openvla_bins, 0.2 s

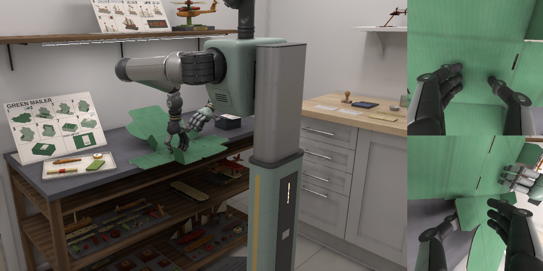R -52 -31 1946, -56 76 -32, -15 -47 -87, 46, tips 0 -33 145, 23 31 147, 0 31 147, -23 31 147. L -132 65 1758, 2 95 32, -72 23 -65, 47, tips 0 33 145, 23 -32 146, 0 -31 147, -23 -31 147. Base. Camera 1423, -1 -95 -31

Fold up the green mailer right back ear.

134 122 109 135 130 134 93 128 128 128 128 128 128 128 128 128 128 128 128 128 128 128 128 128 128 96 128 128 128 128 128 128 128 128 128 128 128 128 128 128 128
